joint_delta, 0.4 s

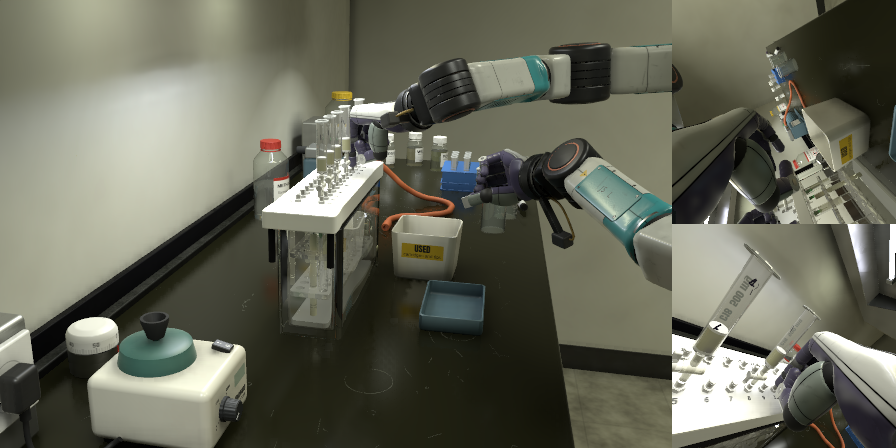R joints 86 3 -88 61 22 -94 94, 714 -27 203, 35 -25 -90, 71 -55 43, 0, tips 21 45 80, 18 50 119, 6 37 87, -9 31 78, -20 32 71. L joints 55 41 -71 118 20 -30 -33, 538 -28 155, 92 -18 -34, 19 98 0, 0, tips 17 -34 104, 19 -62 105, 7 -36 87, -9 -32 78, -18 -32 70. Torso joints 474. Camera 496 1061 441, 21 -93 -29, -97 -22 1

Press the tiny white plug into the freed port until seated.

R500498503497506500492500t500500500i501491497m500500501r500500500l501500500 L502500500500502499500499t500500500i500500500m500500500r500500499l501499501
